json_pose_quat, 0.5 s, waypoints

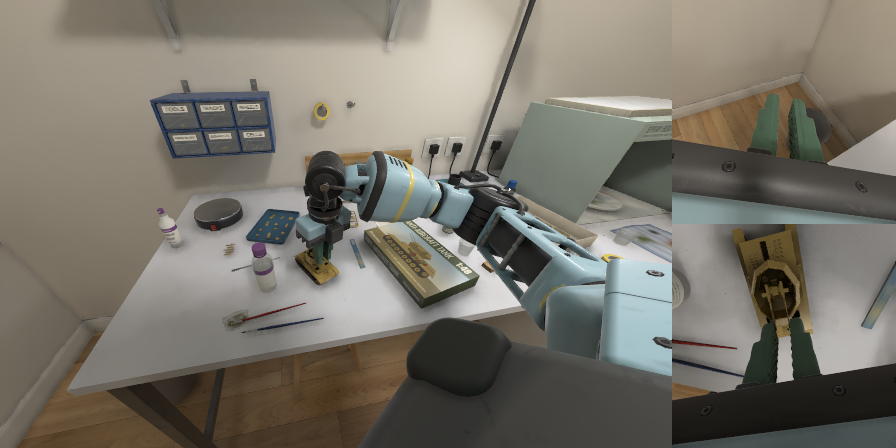R 526 -330 69, 9 0 -100, -9 -100 -1, 14. L 581 244 182, 86 30 -42, 33 -94 0, 11. Base. Head -45 35. Camera 214 -62 448, 58 -58 -57, -71 -71 0
{"right": {"position": [0.526, -0.330, 0.069], "rotation": [0.003, -0.998, 0.046, -0.043], "gripper": 0.014}, "left": {"position": [0.581, 0.244, 0.182], "rotation": [0.090, -0.829, -0.143, -0.533], "gripper": 0.011}, "base": [0.000, 0.000, 0.000], "head": [-0.785, 0.610]}

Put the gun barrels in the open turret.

{"right": {"position": [0.525, -0.330, 0.065], "rotation": [0.000, -0.997, 0.045, -0.062], "gripper": 0.011}, "head": [-0.783, 0.611]}
